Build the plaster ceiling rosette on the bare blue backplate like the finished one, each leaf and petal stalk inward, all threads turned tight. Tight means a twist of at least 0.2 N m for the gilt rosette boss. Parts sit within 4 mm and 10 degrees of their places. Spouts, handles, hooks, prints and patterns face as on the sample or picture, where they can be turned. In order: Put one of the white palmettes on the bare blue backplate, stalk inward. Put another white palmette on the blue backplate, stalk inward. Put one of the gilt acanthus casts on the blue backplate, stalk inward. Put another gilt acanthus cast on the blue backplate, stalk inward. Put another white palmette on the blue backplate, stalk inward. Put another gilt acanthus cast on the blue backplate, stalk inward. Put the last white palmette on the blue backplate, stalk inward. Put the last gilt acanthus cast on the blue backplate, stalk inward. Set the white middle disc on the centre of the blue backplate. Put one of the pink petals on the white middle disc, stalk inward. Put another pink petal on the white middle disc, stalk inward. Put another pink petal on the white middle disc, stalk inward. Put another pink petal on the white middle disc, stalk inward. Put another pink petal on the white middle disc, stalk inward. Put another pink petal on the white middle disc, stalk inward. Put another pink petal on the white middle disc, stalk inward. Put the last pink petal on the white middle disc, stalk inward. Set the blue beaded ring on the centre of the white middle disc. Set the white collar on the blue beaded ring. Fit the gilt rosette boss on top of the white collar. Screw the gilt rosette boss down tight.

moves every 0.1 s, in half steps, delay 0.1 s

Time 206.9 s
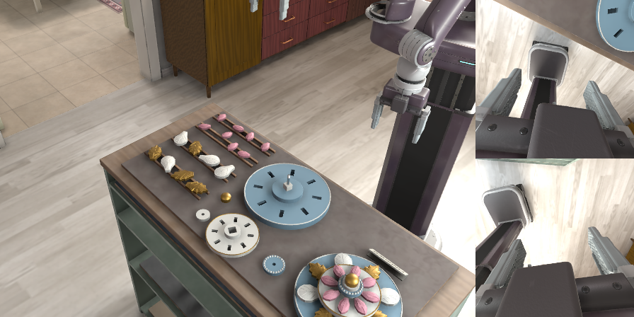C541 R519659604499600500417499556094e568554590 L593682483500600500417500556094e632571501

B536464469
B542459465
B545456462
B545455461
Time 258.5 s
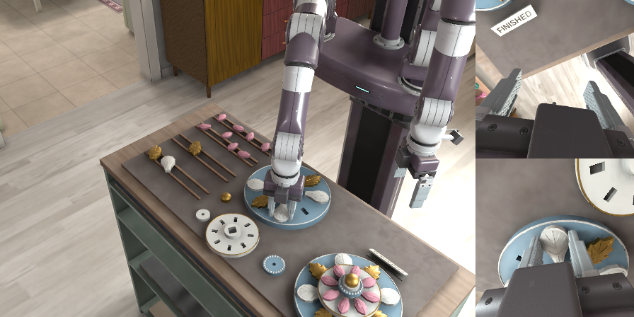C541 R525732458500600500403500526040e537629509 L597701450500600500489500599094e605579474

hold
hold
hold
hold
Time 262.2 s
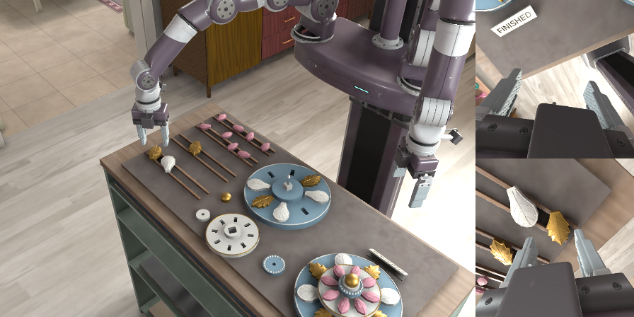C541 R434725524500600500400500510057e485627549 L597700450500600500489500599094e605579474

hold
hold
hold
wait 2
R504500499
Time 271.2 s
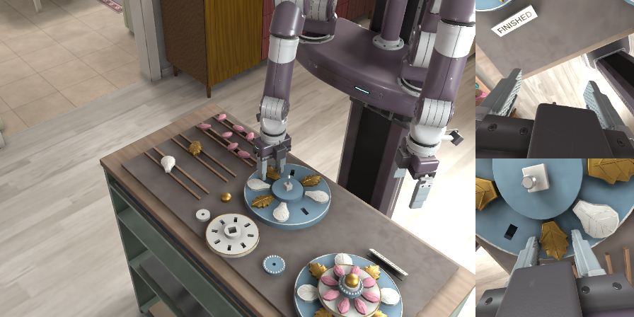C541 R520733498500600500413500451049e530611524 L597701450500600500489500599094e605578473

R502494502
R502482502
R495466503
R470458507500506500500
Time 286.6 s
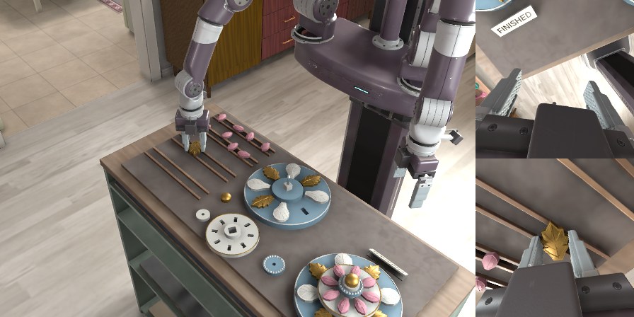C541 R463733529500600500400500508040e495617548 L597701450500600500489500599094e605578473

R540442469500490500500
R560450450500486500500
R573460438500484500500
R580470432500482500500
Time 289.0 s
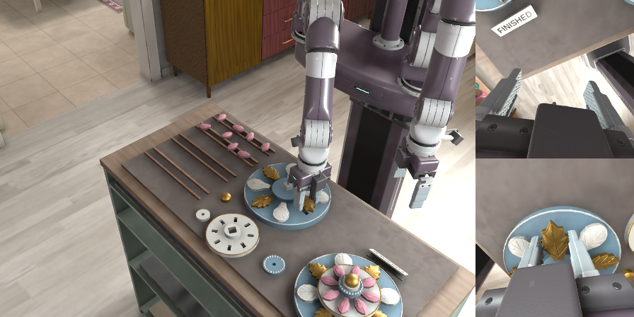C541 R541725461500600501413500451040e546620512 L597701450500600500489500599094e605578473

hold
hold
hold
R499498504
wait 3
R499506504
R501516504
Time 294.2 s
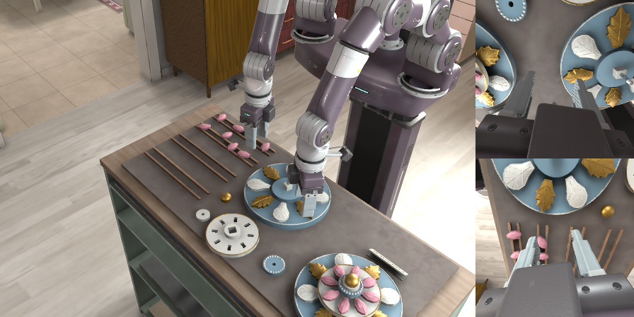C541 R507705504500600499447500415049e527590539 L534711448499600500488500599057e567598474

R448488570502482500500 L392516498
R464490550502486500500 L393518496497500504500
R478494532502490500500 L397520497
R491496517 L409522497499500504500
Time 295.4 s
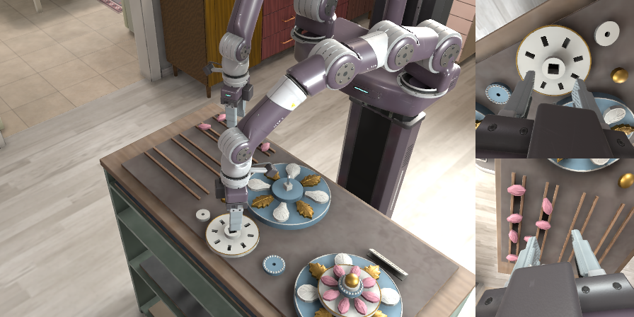C541 R495702520500600500460500408049e521587548 L493722448497600500488500599057e548630476

hold
hold
R502500500
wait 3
L498516500500500502500
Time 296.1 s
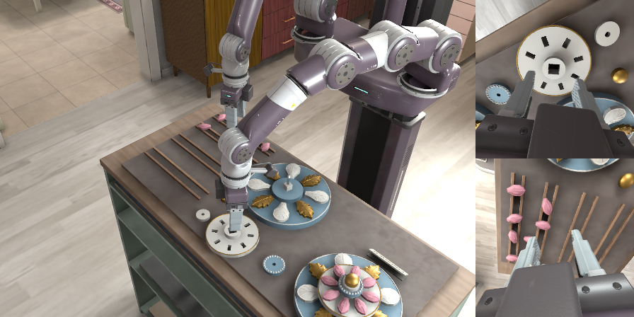C541 R495702520500600500460500408049e521587548 L493722447497600500488500599057e548630476

L496536497499500504500
R502498500 L498548498499500504500
L500546500
L502534502
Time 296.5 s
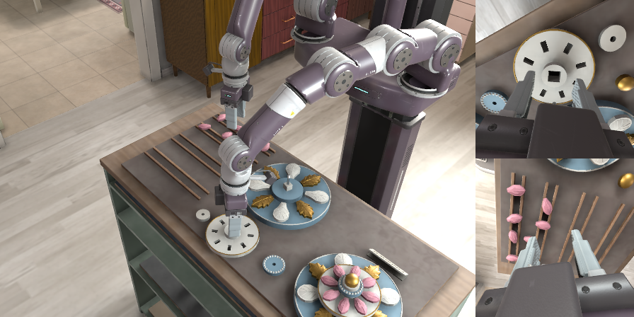C541 R495702520500600500460500408049e521587548 L492728447495600499488500599057e548636476

L502518502
L504506501
hold
L502498500
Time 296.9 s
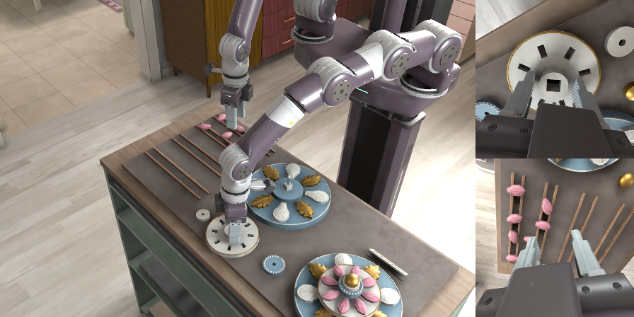C541 R495702520500600500460500408049e521587548 L492733447495600499488500599057e548641476

L502498502500500500497
R502498500
L502498500500500500497
hold
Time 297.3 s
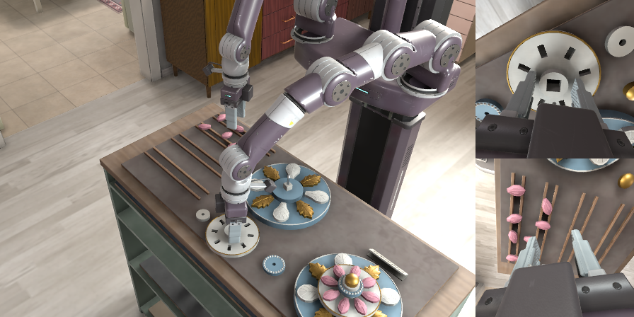C541 R495702520500600500460500408049e521587548 L492733447495600499488500599054e548641476

L504498501500500500497
hold
L502498502500500500497
hold
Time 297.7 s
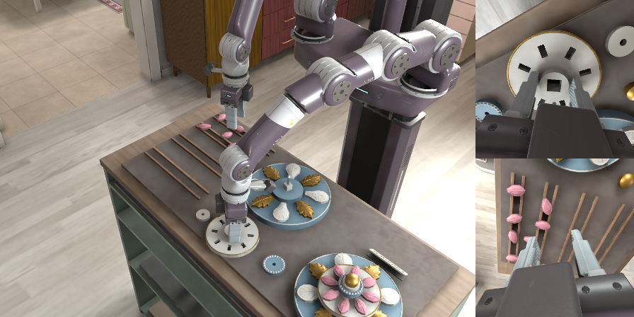C541 R495702520500600500460500408049e521587548 L493733447495600500488500599048e548641476

L502496500500500502497
hold
L504498501500500500497
hold
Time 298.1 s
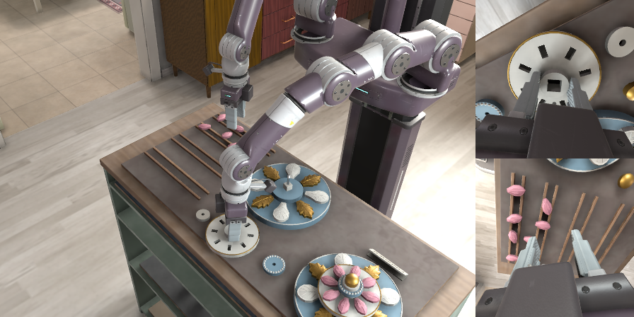C541 R495702520500600500460500408049e521587548 L492733447494600499488500599042e548640476

L504498503500500500497
hold
L502496502
L502480502
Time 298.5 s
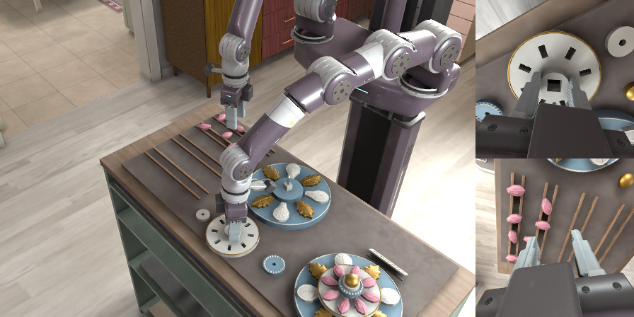C541 R495702520500600500460500408049e521587548 L492733447494600499488500599041e548640476

L502460502
L504442503500496500500
L509436506500492500500
L523444519500492500500
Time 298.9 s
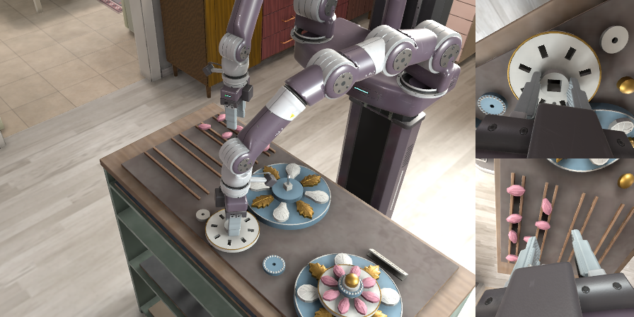C541 R495702520500600500460500408049e521587548 L493727447495600500487500599041e548634476

L538458536500492500500
L557460553500488500500
L569456564500486500500
L578454572500486500500
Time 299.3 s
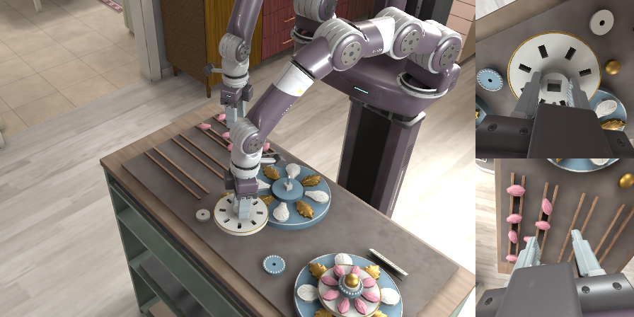C541 R495702520500600500460500408049e521587548 L500718454494600499480500598041e551617479

L582456574502486498500
L581460576502484498500
L580466574500484498500
L575476567500486498500
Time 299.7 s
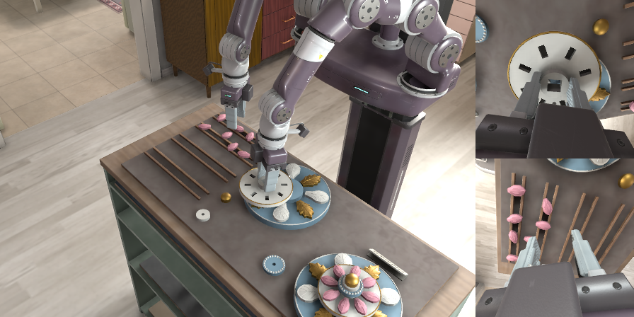C541 R495702520500600500460500408049e521587548 L516709469494600498470500595041e559598487

L564488559502488498500
L543502541502492498500
L524512523
L511510508500498500500
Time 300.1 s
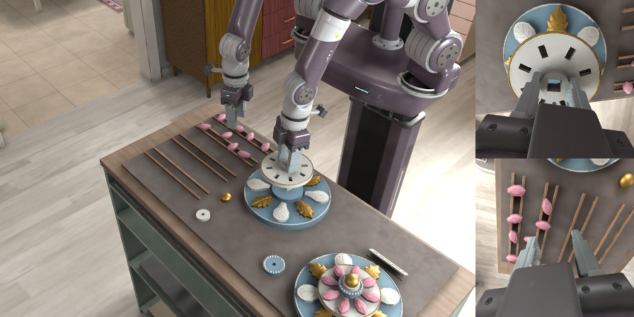C541 R495702520500600500460500408049e521587548 L529707480494600498461500592041e565590494

L504502503500498500500
hold
hold
hold
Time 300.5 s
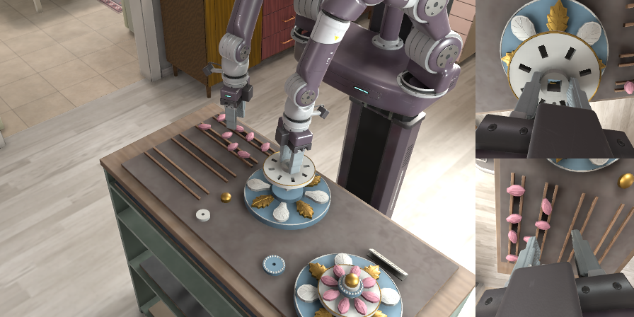C541 R495702520500600500460500408049e521587548 L530708481495600498460500592041e564590494

hold
L502510500
L504526501
L504540501
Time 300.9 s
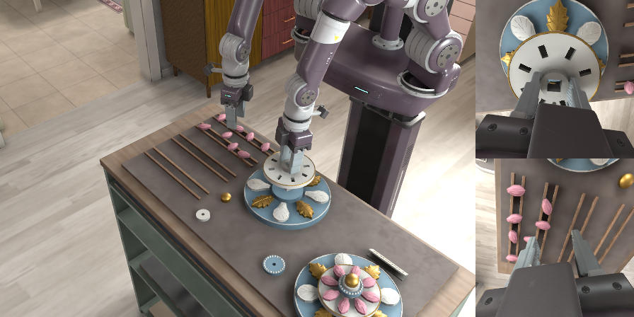C541 R495702520500600500460500408049e521587548 L531709481495600498460500592041e564591494

L504544501
L504540501
L502530500
L502518502
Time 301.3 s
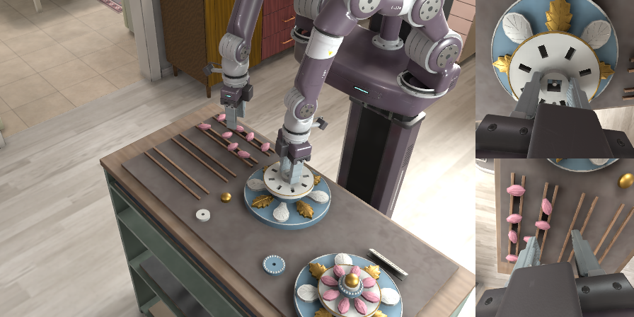C541 R495702520500600500460500408049e521587548 L531719481495600498460500592041e559598492

L504510503
L502504500
L502502500
hold
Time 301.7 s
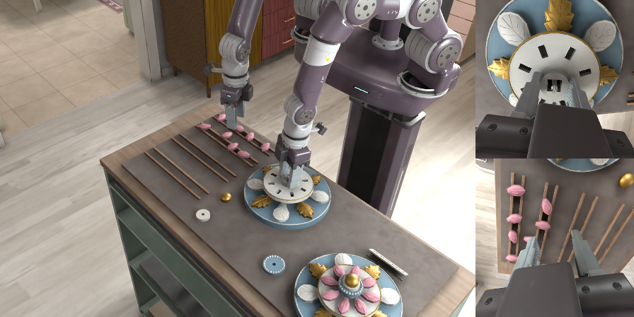C541 R495702520500600500460500408049e521587548 L531722481495600498460500592041e558601492

hold
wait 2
L502502502
L502508500
L502512500
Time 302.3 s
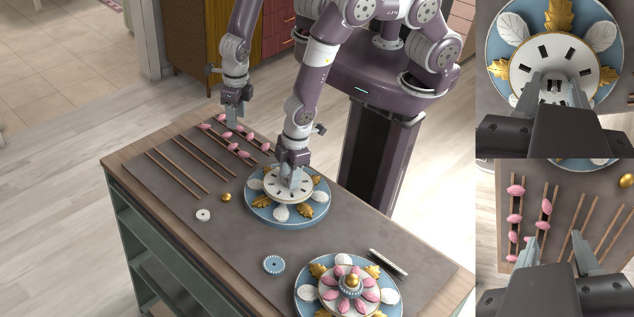C541 R495702520500600500460500408049e521587548 L531723481495600498460500592041e558601492

L502510500
hold
hold
L502498500
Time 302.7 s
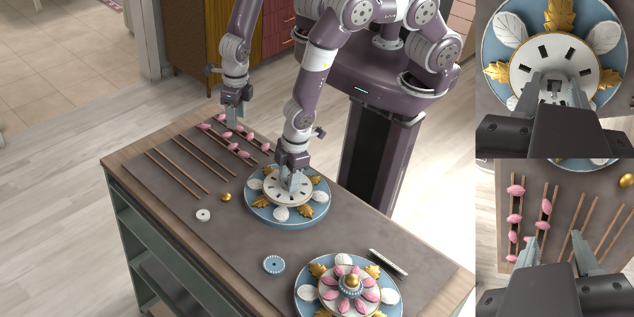C541 R495702520500600500460500408049e521587548 L531725481495600498460500592041e557603491

hold
R504500501 L502500500500500500514
R506514503
R507532507500500500495 L502496500
R508556510 L502480500
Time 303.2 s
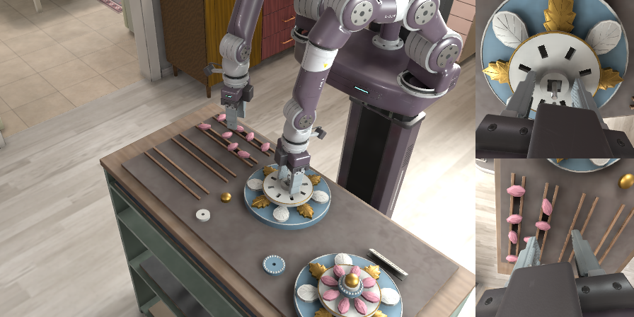C541 R495703520500600500460500408049e521587548 L531725481495600498460500592055e557604491

R512574512500500500495 L504462501
R514578515 L517444495
R512568512498500502500 L535434484500498498500
R509548508 L562440471
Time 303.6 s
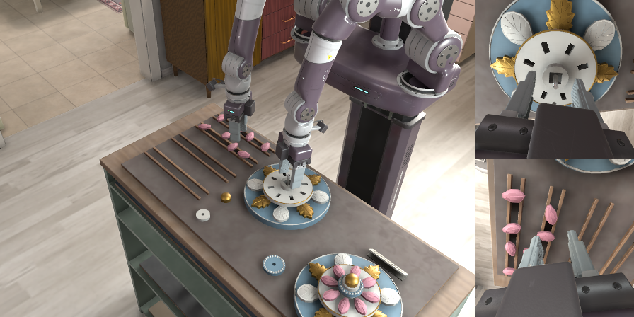C541 R497718522501600501460501408039e516597543 L532718481495600498460500592055e560597492

R507530503 L585454461503498496500
R504514501 L598468455503498496500
Re500504498 L601478452501496496500e554470461
Re502500500 L603482452e554474461
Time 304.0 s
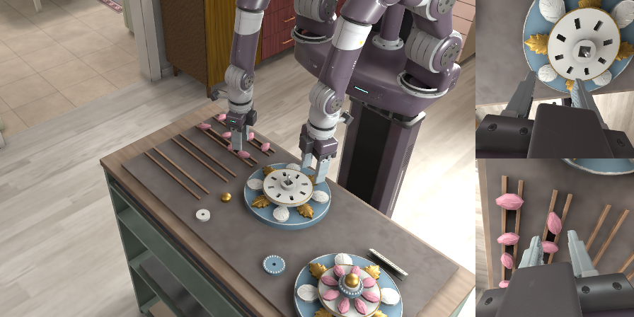C541 R498726523500600500460500408039e514603541 L547708473496600499459499591055e572587487

L603482452501498496500
L602484454501498496500
L602484454501496496500
L591486460501496496500
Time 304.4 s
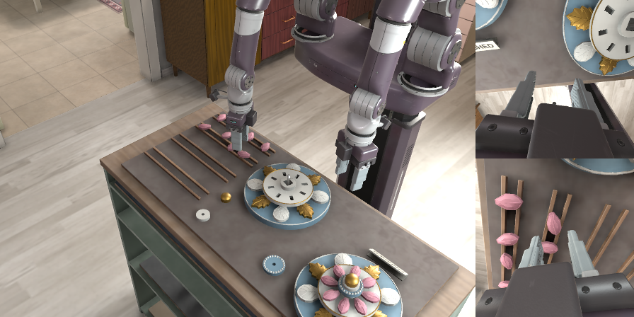C541 R498726523500600500460500408039e514603541 L568705463497600500457499590055e585582479

L577488468
L555492476499498496500
L535494484
L518498493
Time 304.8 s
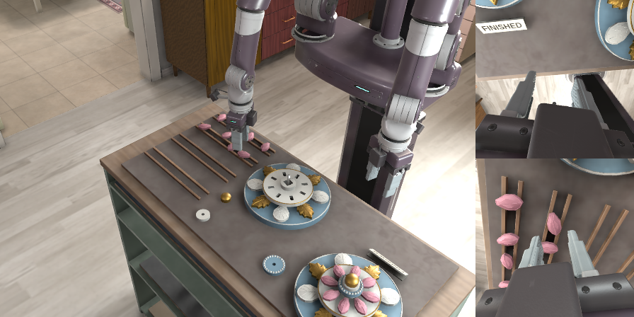C541 R498726523500600500460500408039e514603541 L584702455498600500455499589055e596580475

hold
hold
L502498502
hold
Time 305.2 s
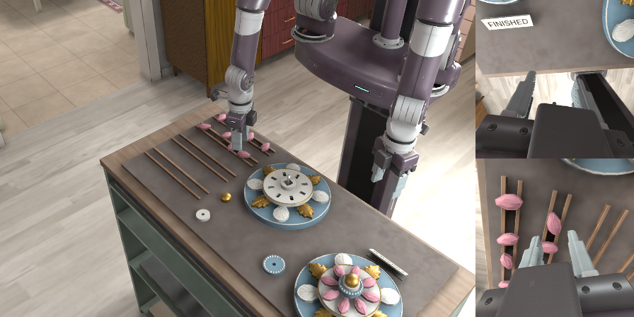C541 R498726523500600500460500408039e514603541 L586702454499600500455500589055e597580475

hold
R500512500500498500500 L502498502
R500528500500496500500
R502536500
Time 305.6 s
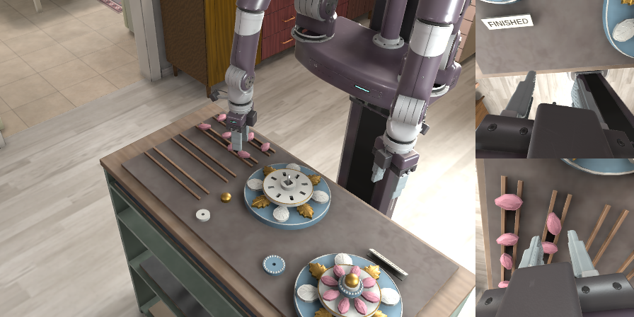C541 R498727523500600500461500408039e514604540 L586702454500600500455500589055e597580475

R502534500
R500524502
R502514502
hold
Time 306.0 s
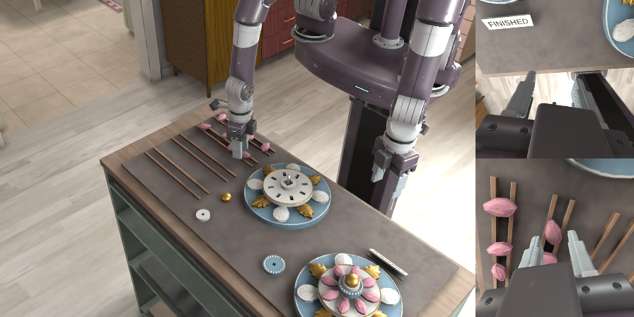C541 R498734523500600500462500407039e512610538 L586702454500600500455500589055e597580475

hold
hold
R500498502500500500496
hold
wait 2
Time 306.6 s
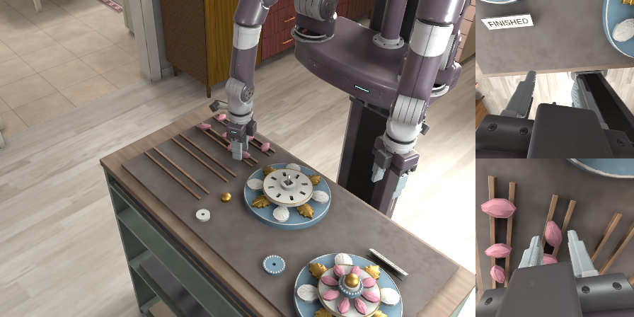C541 R498734523500600500462500407039e512611538 L586702454500600500455500589055e597580475

hold
hold
R502500502500500500496
hold
R500498502500500500496
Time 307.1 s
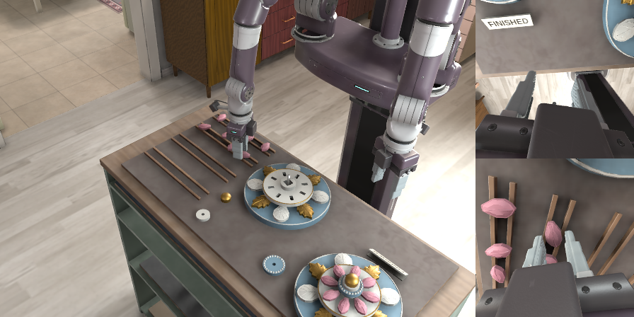C541 R498735523500600500462500407031e512611538 L586702454500600500455500589055e597580475

hold
R502498500500500500496
hold
R502500502500500500496
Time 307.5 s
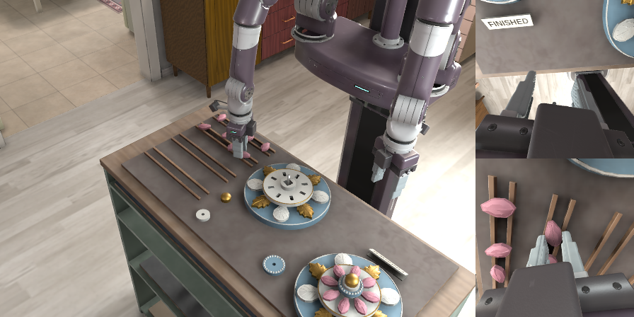C541 R498735523500600500462500407023e512611538 L586702454500600500455500589055e597580475

hold
R500498502500500500496
hold
R500490502500500500496
R502472502
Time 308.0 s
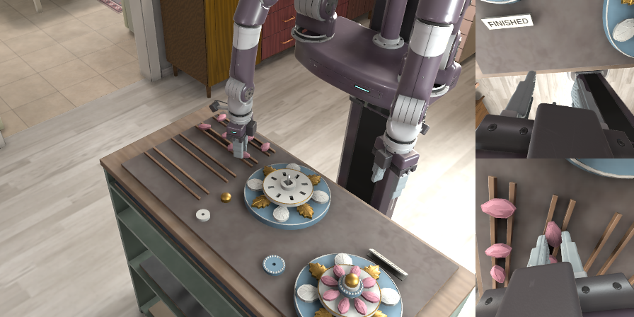C541 R498734523500600500462500407022e512611538 L586702454500600500455500589055e597580475

R507458497500508502500
R516452489500522500500
R526456478500532500500
R534464470500536500500
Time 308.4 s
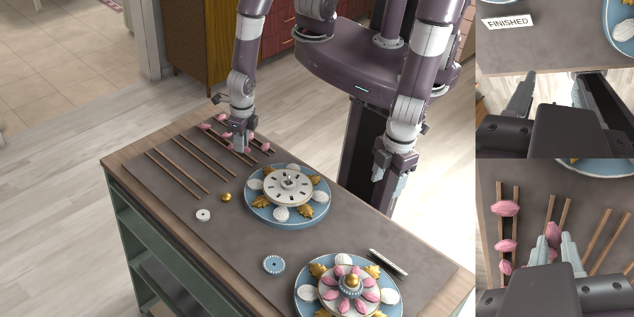C541 R499727522500600500455500411021e515604539 L586702454500600500455500589055e597580475

R539472467500538500500
R539476465500540500500
R542480463500540500500
R543484463498538500500
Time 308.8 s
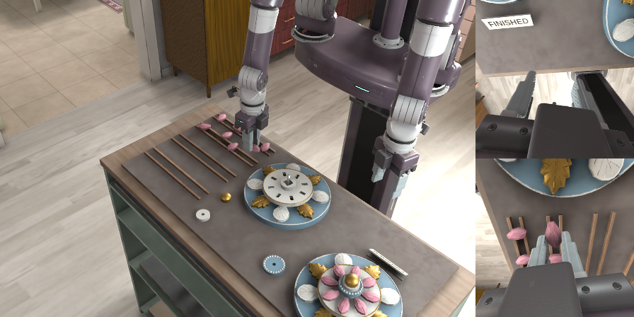C541 R507721514499600500432500426021e522599537 L586702454500600500455500589055e597580475

R543484463498538500500
R542484463500538498500
R542486461500538498500
R544488461498540500500
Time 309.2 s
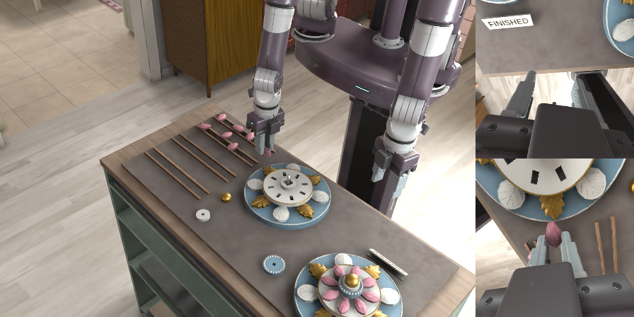C541 R516717506499600500415500448021e529597533 L586702454500600500455500589055e597580475

R543490463498540500500
R542492461500538500500
R536498468500534500500
R526506478498526500500
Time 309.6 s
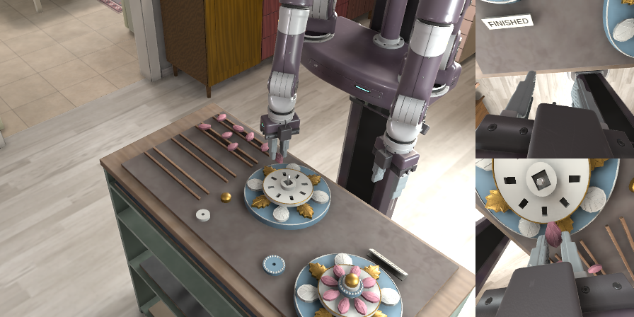C541 R525715497500600500403500475021e536597529 L586702454500600500455500589055e597580475

R516508489498516500500
hold
R502498500500502500500
R500498502
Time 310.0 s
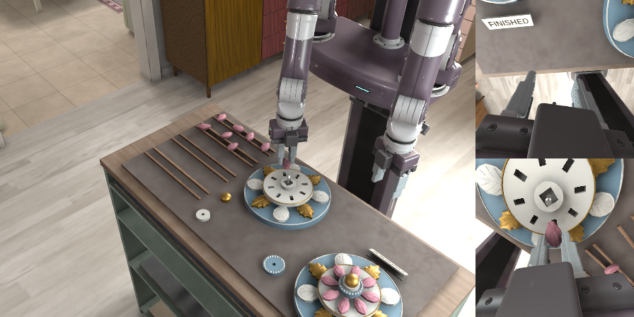C541 R529717494500600500401500488021e539599527 L586702454500600500455500589055e597580475

hold
R500508502
R498522502
R498530502
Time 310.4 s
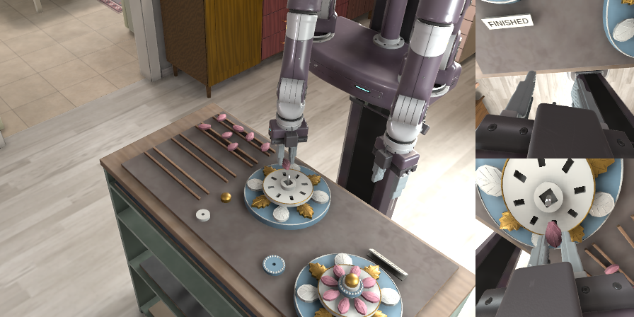C541 R529717493500600500401500488021e539600527 L586702454500600500455500589055e597580475

R498530502
R500524502
R502516502
R502512502
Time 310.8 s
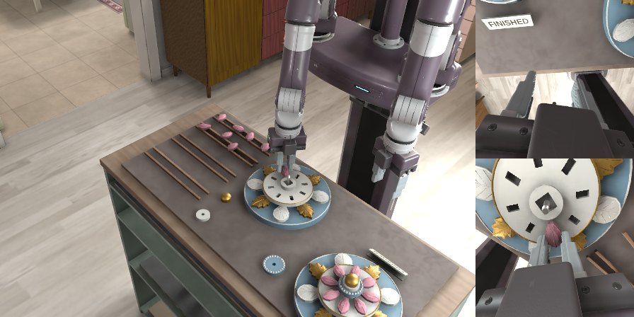C541 R529724493500600500401500488021e538605524 L586702454500600500455500589055e597580475

R500514502
R500514502
hold
hold
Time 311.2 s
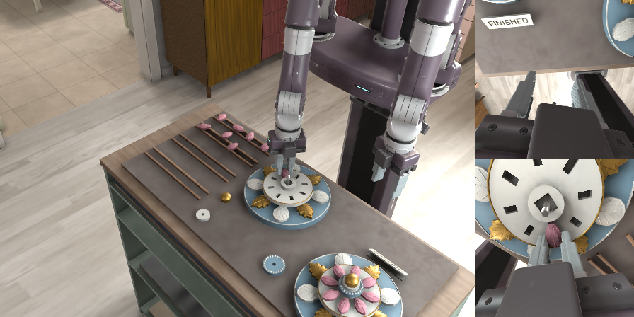C541 R529726493500600500401500488022e537606523 L586702455499600500455500589055e597580475

hold
R500514502500500500505
hold
R500516502
R500514502
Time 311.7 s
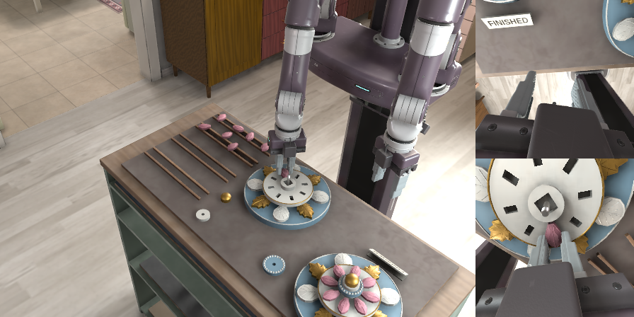C541 R529726493500600499401500488021e537606523 L586702455499600500455500589055e597580475

R500508502
R500500502
R500498502
hold
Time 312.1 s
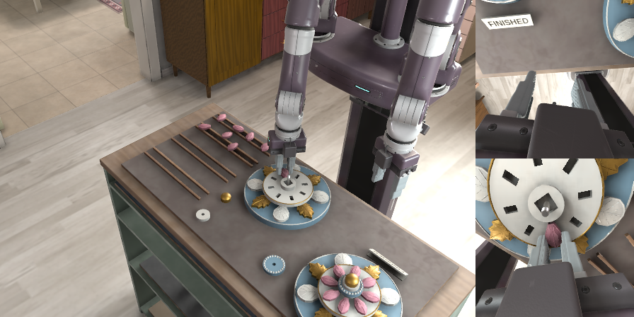C541 R529726493500600500401500488021e537606524 L586702454500600500455500589055e597580475

hold
R502498502
hold
hold
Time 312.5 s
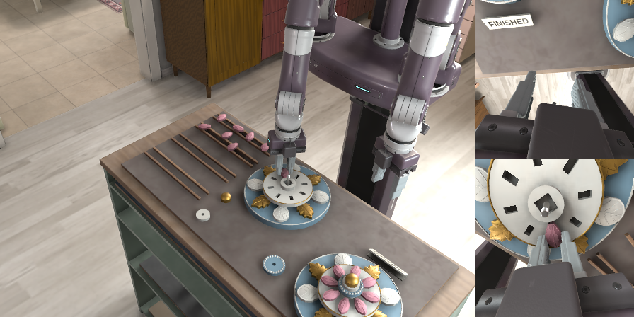C541 R529726493500600500401500488021e537606523 L586702454500600500455500589055e597580475

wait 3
R499500504
R499504504
R499502504
R500500502500500500510
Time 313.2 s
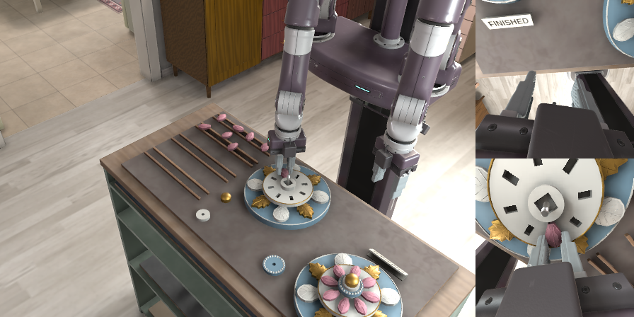C541 R529726493500600500401499488021e537606524 L586702454500600500455500589055e597580475

R500500502500500498506
hold
R501498504
hold
